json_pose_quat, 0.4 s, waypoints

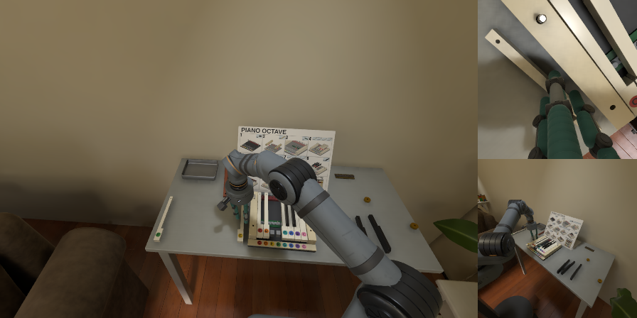R 534 200 27, 0 -9 -100, 4 -100 9, 31. Base. Camera 24 176 799, 74 6 -67, 8 -100 0
{"arm": {"position": [0.534, 0.200, 0.027], "rotation": [0.045, 0.999, 0.018, 0.000], "gripper": 0.031}, "base": [0.000, 0.000, 0.000]}

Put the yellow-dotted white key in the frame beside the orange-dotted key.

{"arm": {"position": [0.534, 0.200, 0.026], "rotation": [0.049, 0.999, 0.019, 0.001], "gripper": 0.014}, "base": [-0.001, 0.000, 0.000]}
